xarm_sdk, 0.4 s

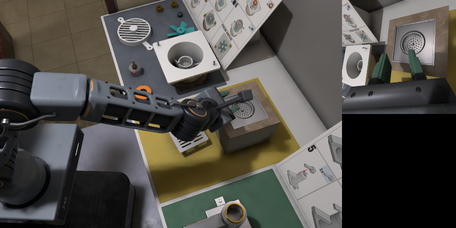R 644 187 159, 53 61 -59, 54 -78 -32, 36. Camera 548 -225 816, -7 50 -87, 100 5 -5
arm.set_servo_cartesian([643.8, 186.9, 158.7, -151.9, -47.9, 13.0])
arm.set_gripper_position(329)

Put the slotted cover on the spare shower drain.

arm.set_servo_cartesian([599.3, 170.9, 157.5, -132.9, -40.7, -7.6])
